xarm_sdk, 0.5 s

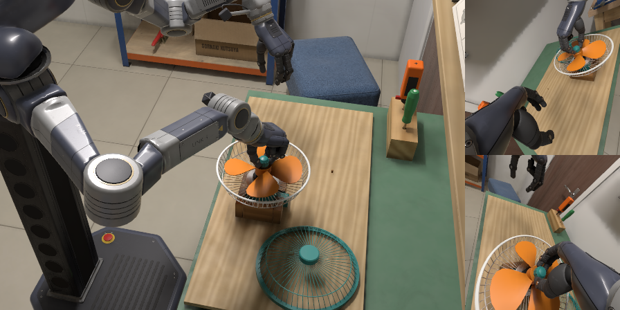R 512 -17 169, 0 -1 -100, 62 78 0, 17, tips 15 31 124, 23 63 125, 6 62 125, -10 40 59, -22 40 54. L 481 259 217, 0 -1 -100, -81 58 0, 48, tips 15 -15 124, 23 -78 126, 6 -78 126, -10 -40 66, -21 -40 59. Base. Camera 642 -917 1052, -16 70 -69, 98 22 0
right.set_servo_cartesian([511.7, -17.2, 169.2, -179.9, 0.3, 141.7])
right.set_gripper_position(148)
right.move_thumb(15.3, 31.2, 123.8)
right.move_index(23.4, 63.3, 124.8)
right.move_middle(5.5, 62.4, 125.0)
right.move_ring(-10.0, 40.2, 59.3)
right.move_little(-21.5, 40.2, 53.8)
left.set_servo_cartesian([481.0, 258.8, 216.9, -179.8, -0.2, -125.7])
left.set_gripper_position(428)
left.move_thumb(14.5, -14.9, 124.3)
left.move_index(23.5, -78.4, 125.8)
left.move_middle(5.9, -78.2, 125.5)
left.move_ring(-9.7, -40.1, 66.0)
left.move_little(-21.5, -39.6, 59.2)
base.move(0.0, 0.0, 0.0)

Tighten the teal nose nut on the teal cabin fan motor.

right.set_servo_cartesian([512.8, -16.8, 169.7, -179.7, 0.1, 92.9])
right.set_gripper_position(18)
right.move_thumb(17.5, 51.4, 116.5)
right.move_index(21.7, 53.5, 121.8)
right.move_middle(5.4, 52.1, 120.9)
right.move_ring(-10.0, 41.3, 56.8)
right.move_little(-21.8, 41.9, 50.6)
left.set_servo_cartesian([480.8, 258.7, 217.1, -179.8, -0.2, -125.7])
left.move_thumb(14.6, -14.8, 124.3)
left.move_index(23.5, -79.0, 125.8)
left.move_middle(5.8, -78.5, 125.4)
left.move_ring(-9.8, -40.2, 65.8)
left.move_little(-21.2, -39.5, 59.2)
base.move(-0.2, -0.1, 0.0)
